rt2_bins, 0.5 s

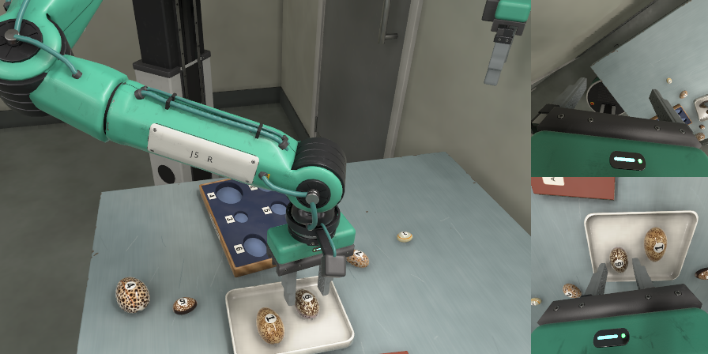R 508 -473 891, 0 0 -100, -63 -77 0, 44. L 651 -14 1108, 0 0 -100, 0 -100 0, 110. Camera 682 -892 1412, -41 71 -58, 87 50 0

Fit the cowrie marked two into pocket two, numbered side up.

0 141 179 161 128 128 191 160 128 128 128 128 128 128 0
